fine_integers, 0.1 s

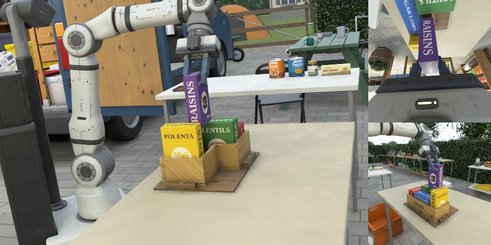R 313 -319 265, -38 -40 -83, 73 -69 0, 37. Base. Camera -139 -1410 442, 34 91 -23, 92 -37 -12
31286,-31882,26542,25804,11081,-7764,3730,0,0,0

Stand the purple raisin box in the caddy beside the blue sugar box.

31201,-31939,24915,25808,11078,-7754,3239,-20,-6,2
